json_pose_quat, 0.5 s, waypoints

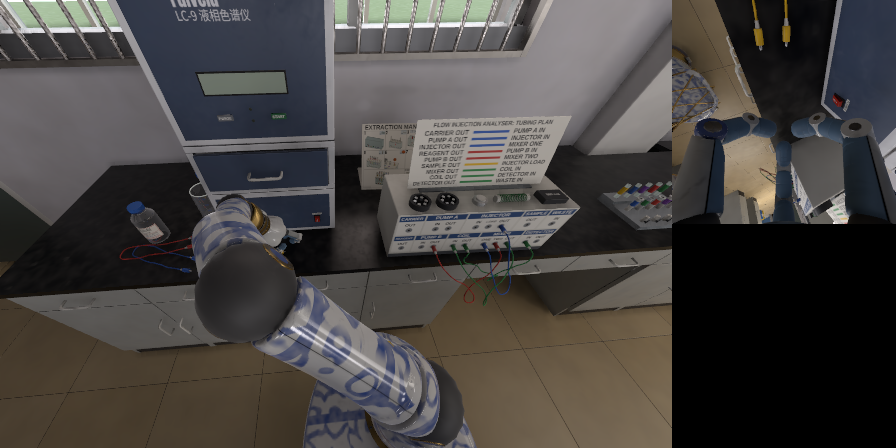R 499 255 164, 34 -32 -88, 67 -58 47, 20, tips 0 -18 132, 16 9 133, -16 9 132. Base. Head -5 47. Camera 19 144 748, 68 -6 -73, -9 -100 0
{"arm": {"position": [0.499, 0.255, 0.164], "rotation": [0.222, 0.883, 0.404, 0.092], "gripper": 0.020, "thumb": [0.000, -0.018, 0.132], "index": [0.016, 0.009, 0.133], "middle": [-0.016, 0.009, 0.132]}, "base": [0.000, 0.000, 0.000], "head": [-0.086, 0.821]}

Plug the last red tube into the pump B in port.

{"arm": {"position": [0.502, 0.343, 0.143], "rotation": [0.252, 0.897, 0.350, 0.096], "thumb": [0.000, -0.018, 0.133], "index": [0.015, 0.009, 0.132]}}
